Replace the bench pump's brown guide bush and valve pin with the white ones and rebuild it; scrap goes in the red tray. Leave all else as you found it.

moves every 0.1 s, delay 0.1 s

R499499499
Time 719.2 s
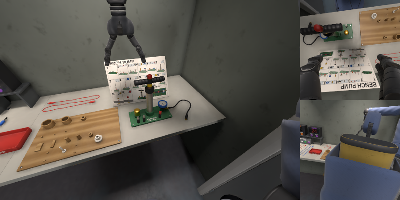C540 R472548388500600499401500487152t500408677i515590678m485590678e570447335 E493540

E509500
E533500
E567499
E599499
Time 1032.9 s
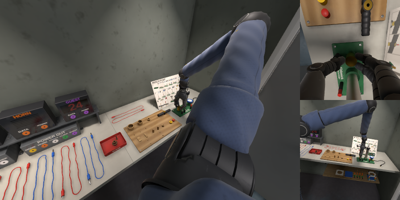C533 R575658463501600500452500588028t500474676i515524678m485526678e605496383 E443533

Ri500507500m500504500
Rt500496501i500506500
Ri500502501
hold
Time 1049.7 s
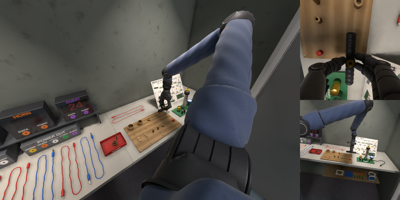C533 R539652454500600500442500582023t500478676i515523678m485523677e595493387 E443533

R522461515
R524457517e498479488
R525456518500499500500e496479489
R526456518e496482490
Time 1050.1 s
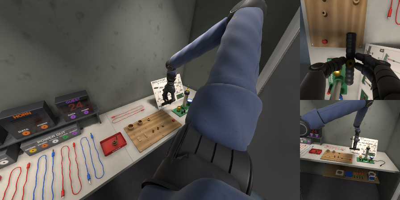C533 R548635462500600500442500582023t500478676i515523678m485523677e595482381 E443533

R526457517e495484491
R526457517e494485492
R527457516e494487494
R529458515e493488495
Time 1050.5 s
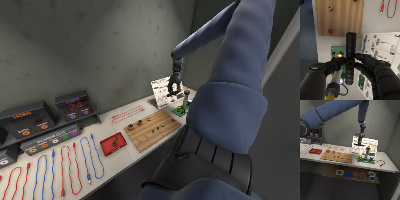C533 R560617471500600500442500581023t500478676i515523678m485523677e593473375 E443533

R531460514500499500500e492489496
R534461513
R537466509
R541477501
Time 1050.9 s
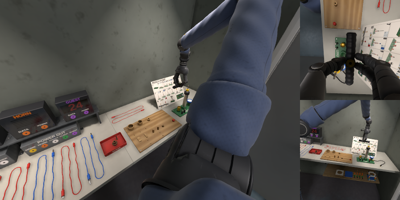C533 R574600477499600500441500581023t500478676i515523678m485523677e592467370 E443533

R543490494
R534502493
R520508494
R508507497
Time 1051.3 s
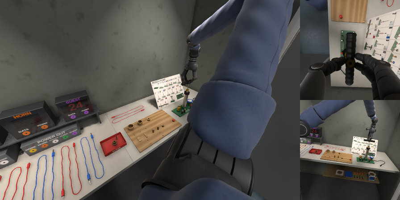C533 R590598476499600500441499581023t500478676i515523678m485523677e596468367 E443533

hold
R499498498500500499500
hold
hold
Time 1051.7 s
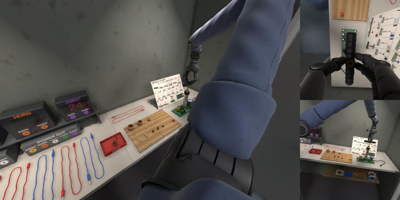C533 R591599476500600500441500581023t500478676i515523678m485523677e596468367 E443533

R500501498
R500504498
R500506498e499507508
R500505498e498507508
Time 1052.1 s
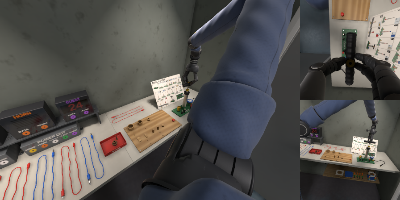C533 R591601476500600500441500581023t500478676i515523678m485523677e596468368 E443533

hold
hold
hold
hold
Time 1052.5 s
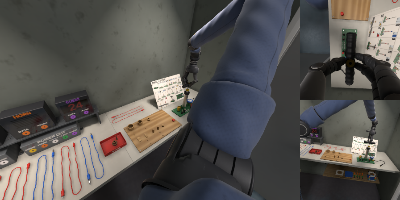C533 R591602476500600500441500581023t500478676i515523678m485523677e596468368 E443533

R501506499
R500514499
R500514499
R500508499
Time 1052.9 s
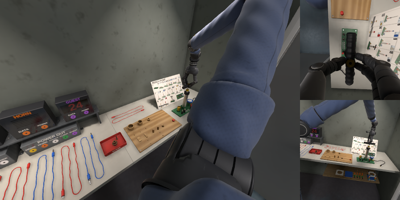C533 R591606476500600500441500581023t500478676i515523678m485523677e597471370 E443533

R500505498t500513495m500489496
R500505498
R500505498
R500504499
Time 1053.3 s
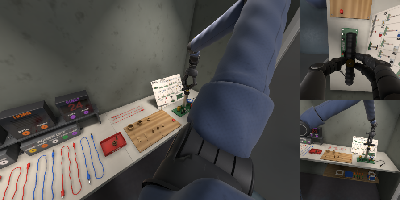C533 R591610476500600500441500581023t500478676i515522678m485523677e598473371 E443533

R500502499
hold
hold
R501499499t500512496i500490497m500492497
Rt500505499i500496499m500496499
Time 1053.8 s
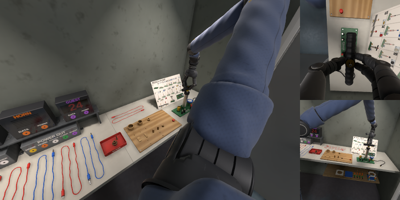C533 R591611476500600500441500581023t500477676i515522678m485523677e599473371 E443533

R500499498t500499500i500501500m500501500
R500497498t500498500i500502500m500502500
R500488498t500497500i500503500m500503500
R499478497t500496500i500504500m500504500
